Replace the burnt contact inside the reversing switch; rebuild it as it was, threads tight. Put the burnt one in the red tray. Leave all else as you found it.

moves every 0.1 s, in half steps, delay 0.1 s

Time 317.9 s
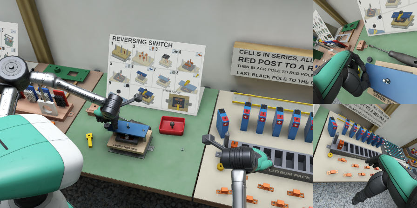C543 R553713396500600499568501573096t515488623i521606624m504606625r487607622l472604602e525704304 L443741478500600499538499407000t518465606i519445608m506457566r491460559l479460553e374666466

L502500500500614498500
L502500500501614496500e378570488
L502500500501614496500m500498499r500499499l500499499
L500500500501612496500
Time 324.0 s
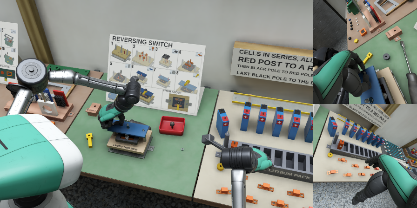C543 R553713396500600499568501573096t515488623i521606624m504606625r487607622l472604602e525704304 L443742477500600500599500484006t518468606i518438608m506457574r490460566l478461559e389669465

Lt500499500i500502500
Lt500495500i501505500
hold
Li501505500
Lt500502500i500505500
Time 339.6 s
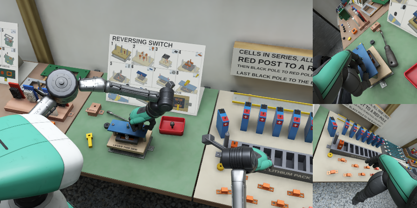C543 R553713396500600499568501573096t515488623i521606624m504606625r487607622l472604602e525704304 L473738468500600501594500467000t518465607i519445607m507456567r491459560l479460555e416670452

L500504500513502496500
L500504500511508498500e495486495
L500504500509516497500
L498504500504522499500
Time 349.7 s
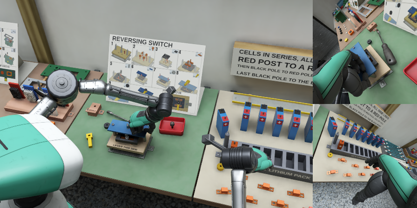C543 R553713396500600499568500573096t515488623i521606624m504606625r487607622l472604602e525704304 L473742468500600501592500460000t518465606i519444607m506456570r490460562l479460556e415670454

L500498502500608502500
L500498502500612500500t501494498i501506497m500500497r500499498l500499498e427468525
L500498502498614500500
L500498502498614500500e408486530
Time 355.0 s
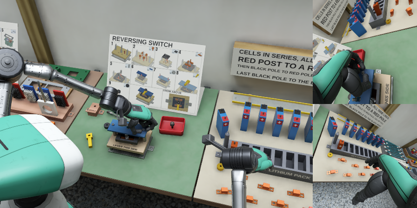C543 R553713396500600499568501573096t515488623i521606624m504606625r487607622l472604602e525704305 L474742468499600500407499463005t518467606i518438607m506456574r490460566l479461560e376653458

L498508500500404502500i499500501e532544526
L498508502502392502500t499501501i499499502e552558527
L498508502502386502500l500501500e575542510
L496508501500384502500e591522491
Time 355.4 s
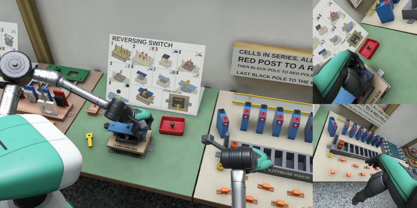C543 R553713396500600499568500573096t515488623i521606624m504606625r487607622l472604602e525704305 L474742468500600500447500415004t518467606i518440606m506456574r490460566l479460560e382660462

L496508501500384502500e602510474
L496508499499384504500i499497503e596516471
L496508497499384504500t501501501e587528474
L496506497497386504500e577536476
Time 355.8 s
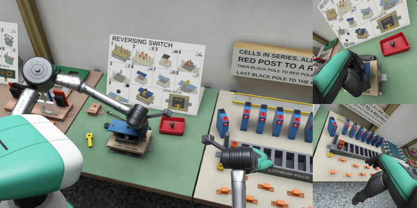C543 R553713396500600499568500573096t515488623i521606624m504606625r487607622l472604602e525704305 L473742468501600501525501403005t517468606i518440607m506456574r490460566l479461560e401663459

L496506497498386502500t501501501i498496503
L499506496498402502500
L499506496498422502500e537524482
L499506496496452501500
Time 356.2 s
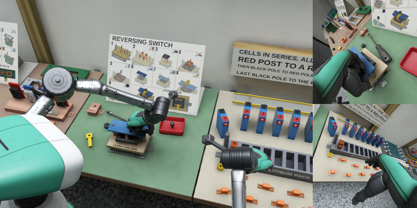C543 R553713396500600499568500573096t515488623i521606624m504606625r487607622l472604602e525704305 L473742468501600502581500442006t517468607i518439608m506456574r490460566l479461560e414670454

hold
L499506496496496499500
hold
hold
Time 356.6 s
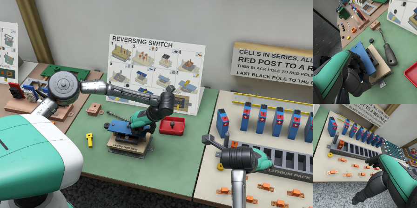C543 R553713396500600499568500573096t515488623i521606624m504606625r487607622l472604602e525704305 L473742467500600501594501467006t518469607i518438608m506456574r490460566l479461560e417671453

L499506496498514500500t500499500
L498506498498530500500
L498506498496550501500
L498506500496564501500i499497501
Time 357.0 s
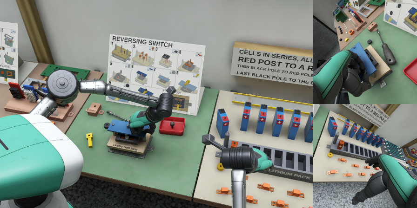C543 R553713396500600499568500573096t515488623i521606624m504606625r487607622l472604602e525704305 L473742467500600502591501458006t518468607i518438608m506456574r490460566l479461560e416670453

L500506500496562501500e472476508
L500506500496550499500
L500506500496532499500
hold
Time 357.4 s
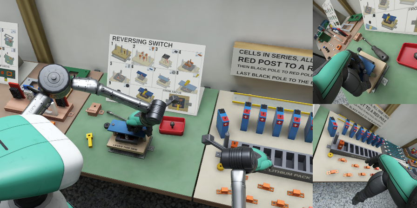C543 R553713396500600499568500573096t515488623i521606624m504606625r487607622l472604602e525704305 L473742467500600501567501426006t518467607i518436608m506456574r490460566l479461560e410666455

Li499499501
L500506498498500502500
Lt500499500i500501501
Lt500496500i501505501
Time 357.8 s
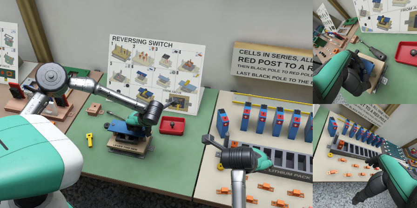C543 R553713396500600499568500573096t515488623i521606624m504606625r487607622l472604602e525704305 L473742468500600501562501422006t518467607i518436608m506456574r490460566l479461560e409665455

Li501505500
Li501505500
Lt500502500i500505500
Lt500503500i499500500
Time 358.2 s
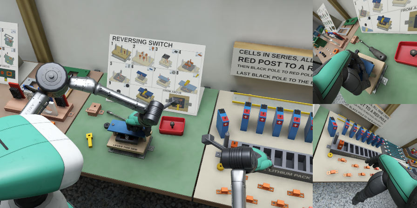C543 R553713396500600499568500573096t515488623i521606624m504606625r487607622l472604602e525704305 L473742468500600501562501422000t518464607i519441608m506456574r490460566l479461560e409665455

Lt500500499i500502499m500500499r500500499l500499499
Lt501497498i501503498m500500497r500500497l501500497
L500504498498502502500t501496498i501505498l501500497
L500500500498520502500m500500497r500500497l501500497
L501494504498544500500t500495498i501505498m500500497r500500497l501500497
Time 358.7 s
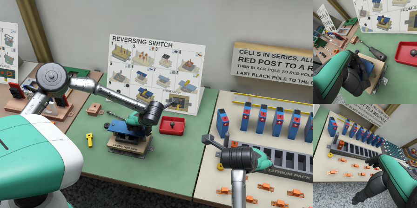C543 R553713396500600499568500573096t515488623i521606624m504606625r487607622l472604602e525704305 L473742468500600501562501422000t518464605i519443607m506456572r490460564l479461557e409665455

L501494506496572499500m500500497r500500497e446478518
L501496506498596500500i501505498m500500497r500500497l500500498
L499496504498608500500t501495498i501506498m500500497r500500497l500500498e415484527
L500498502498610500500m500500497
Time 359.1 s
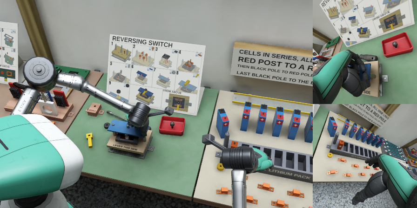C543 R553713396500600499568500573096t515488623i521606624m504606625r487607622l472604602e525704305 L473742469500600500510500400000t518465606i519444607m506456568r491460560l479461554e400662458

L500498502498610500500m500500497r499499498l500499498e397528538
L502498500498610498500m500500497
L500498500498606498500m500499498
L500498500498604498500m500499498r500499499l500499499e423530514
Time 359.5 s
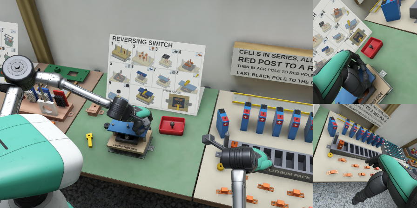C543 R553713396500600499568501573096t515488623i521606624m504606625r487607622l472604602e525704305 L474741470499600500445499417000t518465607i519445608m507456564r490460558l479460552e380665465

L500498500498596498500
L502498500499588496500
L502498500501582496500i500505497r500498499l500499500e473552514
Re500500500 L502498500500582498500e487572518
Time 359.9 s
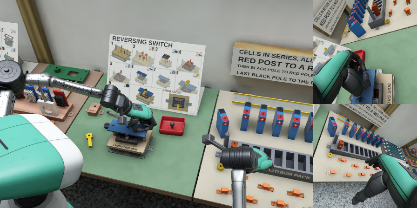C543 R553713396500600499568500573096t515488623i521606624m504606625r487607622l472604602e525704305 L474742469499600500402499478000t518465607i519445608m507455562r490459557l478459551e368672468

L502498500498582500500e505584517
L502498500498588500500e520582513
L502498500498596500500
L500498500498606500500
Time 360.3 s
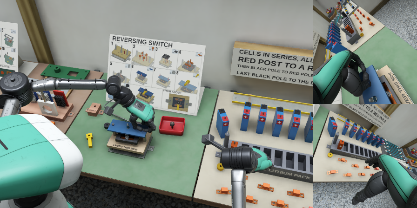C543 R553713396500600499568500573096t515488623i521606624m504606625r487607622l472604602e525704305 L474742469499600501408499538000t519465607i519445608m507455562r490457556l478458551e368687471

L500498500498610500500e590520496
L502496498498610500500
L500496498498610500500
L500498498498610502500e614496470
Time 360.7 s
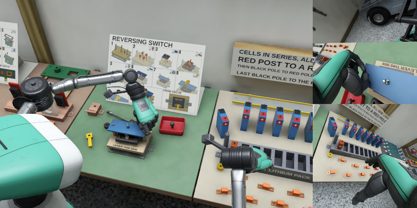C543 R553713396500600499568500573096t515488623i521606624m504606625r487607622l472604602e525704304 L474742468500600501452499588000t520465607i519444608m507455562r490457556l478458551e385693470

L500498498500612502500
L500496498502608502500
L500496498500602502500e586488455
L498498498500594502500e570466459
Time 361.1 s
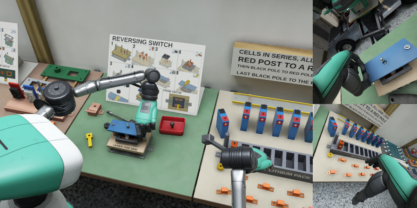C543 R553713396500600499568500573096t515488623i521606624m504606625r487607622l472604602e525704305 L473742468501600500536499593000t519464607i519444608m507455562r490457556l478458551e406693464

L498496500500582502500t498494497i501506497e555448460
L498496500502566502500e540452468
L500496500502540502500
L500496500500516502500
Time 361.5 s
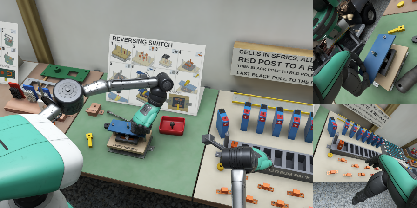C543 R553713396500600499568500573096t515488623i521606624m504606625r487607622l472604602e525704305 L473742468501600500579499562000t518464607i519444608m507455562r490457556l478458551e417684457

hold
hold
L500498498t500495497i501505497
L502498500500494500500t500498499i500502499
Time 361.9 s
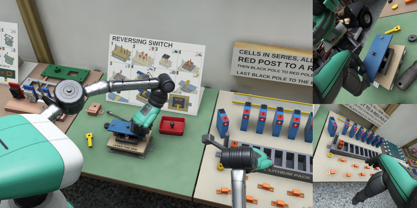C543 R553713397500600499568501573096t515488623i521606624m504606625r487607622l472604602e525704305 L473742468500600500581500559000t517464607i519444608m507455562r490457556l478458551e418684456

L502498500500472500500t500501500i500499500e495498503
L502498500500448500500i500499500
L502500500500420500500t500502500i500498500
L500500500500398500500t500503500i500498500e437496540
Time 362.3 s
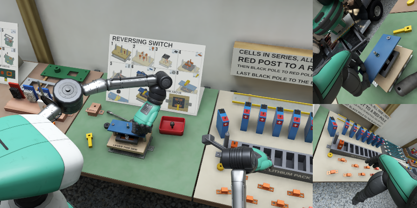C543 R553713396500600499568501573096t515488623i521606624m504606625r487607622l472604602e525704305 L473742468500600500568500573001t517465607i518443608m507455562r490457556l478458551e416684457

L500500502500388500500t500504500i499496500
L500498500498386500500t500502500
L500498500498386498500m500500501
L500498500498386498500m500501505r500502503l500500503
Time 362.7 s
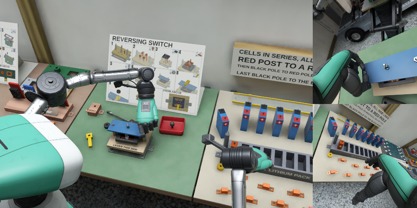C543 R553713396500600499568501573096t515488623i521606624m504606625r487607622l472604602e525704305 L474742468499600500490500600007t517468607i518438608m507455562r490457556l478458551e401683465

L498498500500386498500m500502507r500502506l500502505
L498500500500386498500m500502507r500501504l501503504e395472509
L500498500498390498500m500500506r500500502l501502504
L500500500498396498500m500499505r500500502l501501504e437442486
